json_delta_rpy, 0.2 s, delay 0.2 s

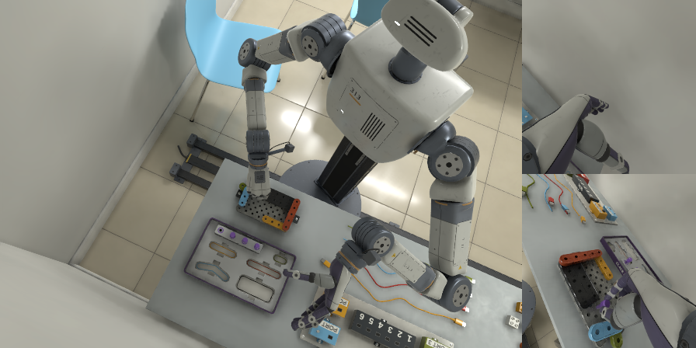R 357 -96 53, -1 0 -100, 57 82 -1, 2, tips 15 33 124, 16 57 125, 7 44 65, -10 41 57, -22 41 52. L 569 214 440, 82 -53 -19, -45 -82 35, 96, tips 15 12 123, 21 -106 124, 4 -106 125, -13 -107 122, -28 -104 102. Base. Camera 695 161 1312, -28 -23 -93, -76 65 7

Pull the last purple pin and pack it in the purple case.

{"right": {"position": {"x": 0.2, "y": -0.2, "z": 15.5}, "grip": 0.00}}
